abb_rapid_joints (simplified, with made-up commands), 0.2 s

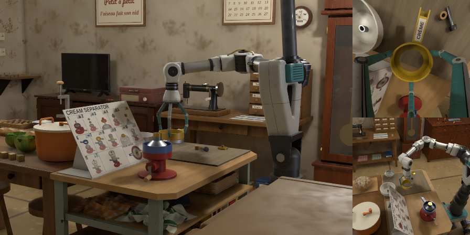R joints 103 37 -104 78 -82 82 45, 626 -157 116, 0 1 -100, -100 8 0, 113, tips 0 -62 199, 55 32 199, -54 31 199. Torso joints 289. Base. Camera -628 1770 526, 53 -83 -14, -84 -54 1
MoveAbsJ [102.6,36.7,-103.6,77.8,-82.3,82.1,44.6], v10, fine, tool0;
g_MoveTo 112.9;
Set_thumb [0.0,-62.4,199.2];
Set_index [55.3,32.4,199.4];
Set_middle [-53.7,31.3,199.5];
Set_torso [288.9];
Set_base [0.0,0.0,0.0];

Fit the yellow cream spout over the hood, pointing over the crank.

MoveAbsJ [104.4,37.2,-103.1,81.0,-81.5,84.1,34.7], v150, fine, tool0;
g_MoveTo 97.9;
Set_thumb [0.0,-46.1,199.2];
Set_index [33.9,19.6,199.2];
Set_middle [-33.5,19.8,199.2];
Set_base [-0.1,0.1,0.0];
